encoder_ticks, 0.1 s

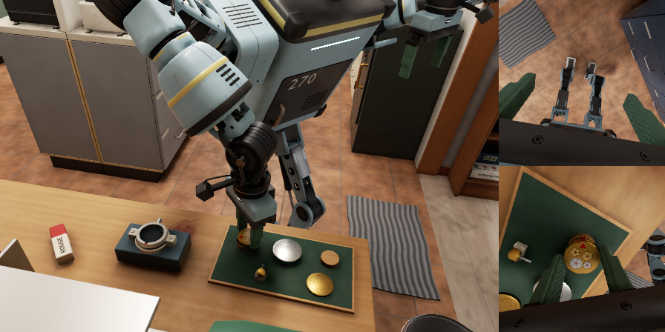R joints -1 130 -4 121 111 -45 126, 385 -420 42, 0 0 -100, -99 10 0, 43. L joints 141 26 -82 112 -60 98 -90, 359 70 276, 0 0 -100, 0 -100 0, 110. Torso joints 428. Base. Camera 779 -718 600, -63 47 -62, 58 82 3
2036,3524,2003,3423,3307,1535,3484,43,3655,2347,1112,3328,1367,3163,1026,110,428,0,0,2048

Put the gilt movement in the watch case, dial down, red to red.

2061,3524,2000,3426,3320,1517,3475,33,3656,2347,1113,3329,1368,3163,1026,110,428,0,0,2048
